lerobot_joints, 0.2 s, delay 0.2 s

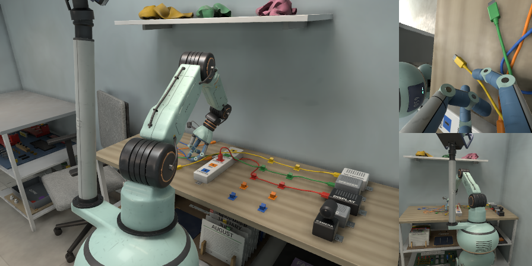R joints -14 43 84 24 76 29, 389 218 51, -57 30 -77, 68 -35 -64, 31, tips 0 29 102, 19 11 147, -18 10 146. Torso joints 228. Base. Camera -485 -518 622, 73 57 -37, 60 -80 -3
{"j1.pos": -14.3, "j2.pos": 43.0, "j3.pos": 84.3, "j4.pos": 24.0, "j5.pos": 75.8, "j6.pos": 29.5, "grip.pos": 22, "thumb_x.pos": 0.0, "thumb_y.pos": 28.9, "thumb_z.pos": 102.3, "index_x.pos": 18.7, "index_y.pos": 10.8, "index_z.pos": 146.6, "middle_x.pos": -18.2, "middle_y.pos": 10.0, "middle_z.pos": 146.1, "t1.pos": 228.3, "forward.pos": 0.0, "left.pos": 0.0, "turn_left.pos": 0.0}

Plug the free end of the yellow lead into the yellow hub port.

{"j1.pos": -17.2, "j2.pos": 40.8, "j3.pos": 92.3, "j4.pos": 25.9, "j5.pos": 69.2, "j6.pos": 29.6, "grip.pos": 22, "thumb_x.pos": 0.0, "thumb_y.pos": 27.9, "thumb_z.pos": 101.7, "index_x.pos": 18.7, "index_y.pos": 10.9, "index_z.pos": 146.4, "middle_x.pos": -18.1, "middle_y.pos": 10.0, "middle_z.pos": 146.1, "t1.pos": 228.3, "forward.pos": 0.0, "left.pos": -0.1, "turn_left.pos": 0.0}
